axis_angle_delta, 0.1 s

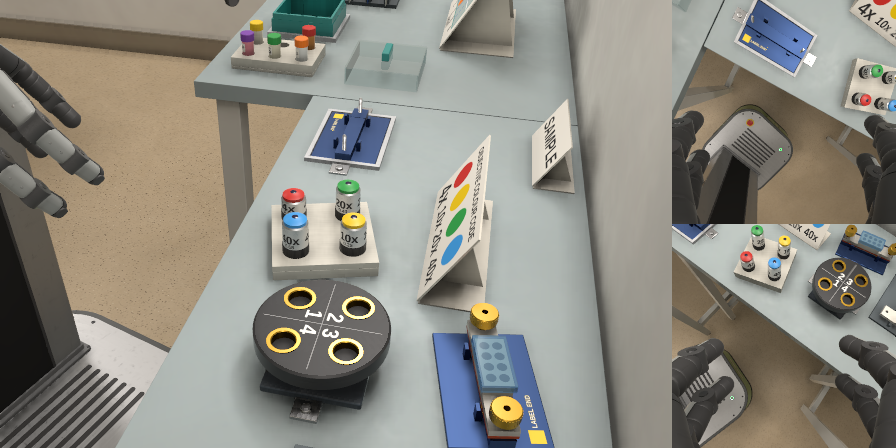R 400 -152 187, 37 40 -84, 81 -57 8, 95, tips 18 -57 147, 18 53 147, -18 53 147, -18 -53 147. L 326 198 222, 22 0 -98, 69 -71 15, 126, tips 18 74 147, 18 -74 147, -18 -74 147, -18 74 147. Camera 827 -467 481, -39 70 -60, 87 49 2

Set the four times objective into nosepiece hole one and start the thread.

right position: 3.5 3.6 -0.5; rotation: -0.53 -0.48 0.70 15.6; gripper: 7.8; thumb: 0.0 0.7 0.0; index: 0.0 -1.1 0.0; middle: 0.0 -1.1 0.0; ring: 0.0 1.1 0.0
left position: 0.0 0.0 0.0
